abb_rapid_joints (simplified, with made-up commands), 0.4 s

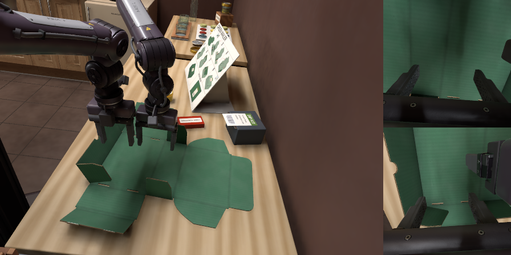R joints 82 21 -105 95 -71 -14 74, 443 -47 123, 8 0 -100, 100 0 8, 69. L joints 80 0 -113 54 -65 5 58, 542 10 81, 0 0 -100, -100 0 0, 90. Torso joints 860. Base. Camera 664 -585 608, -3 80 -60, 99 11 11
T_ROB_R: MoveAbsJ [81.5,20.8,-105.0,95.4,-71.4,-14.2,73.7], v10, fine, tool0;
T_ROB_R: g_MoveTo 69.1;
T_ROB_L: MoveAbsJ [80.5,0.2,-113.4,54.5,-65.0,4.9,57.6], v10, fine, tool0;
T_ROB_L: g_MoveTo 89.8;
Set_torso [860.5];
Set_base [0.0,0.0,0.0];

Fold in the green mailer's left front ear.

T_ROB_R: MoveAbsJ [79.0,15.6,-105.6,84.5,-70.3,-10.3,68.6], v150, fine, tool0;
T_ROB_R: g_MoveTo 79.1;
T_ROB_L: MoveAbsJ [80.9,10.8,-105.7,68.6,-70.2,-2.3,58.8], v150, fine, tool0;
T_ROB_L: g_MoveTo 79.8;
Set_base [0.0,-0.2,0.0];
